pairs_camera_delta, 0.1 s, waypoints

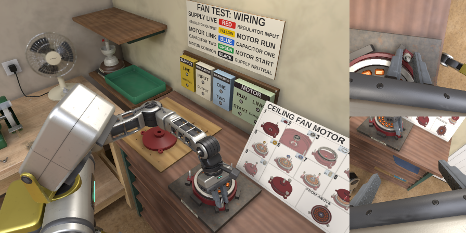R -21 306 543, 57 8 82, 82 -18 -55, 110. L 160 288 879, 27 91 30, -84 38 -40, 20. Base. Camera 831, -7 -80 -60

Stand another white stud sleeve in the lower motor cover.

R: position x=+0 y=+0 z=+0 | L: position x=-5 y=-11 z=-3 rotation rx=-0.5 ry=+0.0 rz=+0.0
